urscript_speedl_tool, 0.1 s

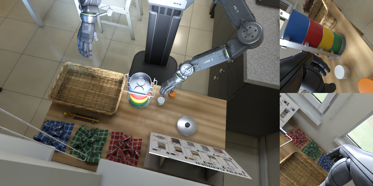R -177 672 528, 0 100 0, -22 0 -98, 81, tips 13 -10 103, 18 89 104, 3 90 105, -11 90 102, -24 88 86. L 199 966 450, 13 94 -31, 98 -8 15, 26, tips 13 -20 104, 18 -59 105, 3 -58 105, -10 -59 102, -23 -61 92. Base. Camera 1069, 4 91 42, 100 -4 0

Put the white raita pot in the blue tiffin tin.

speedl(in_tool([0.000, 0.000, 0.000, 0.00, 0.00, 0.00]), a=5) # right
rq_move(0) # right
set_thumb([0.000, 0.000, 0.000]) # right
set_index([0.000, 0.000, 0.000]) # right
set_middle([0.000, 0.000, 0.000]) # right
set_ring([0.000, 0.000, 0.000]) # right
set_little([0.000, 0.000, 0.000]) # right
speedl(in_tool([0.000, 0.000, 0.000, 0.00, 0.00, 0.00]), a=5) # left
rq_move(172) # left
set_thumb([0.000, 0.000, 0.000]) # left
set_index([0.000, 0.000, 0.000]) # left
set_middle([0.000, 0.000, 0.000]) # left
set_ring([0.000, 0.000, 0.000]) # left
set_little([0.000, 0.000, 0.000]) # left
set_base([0.000, 0.000, 0.00])
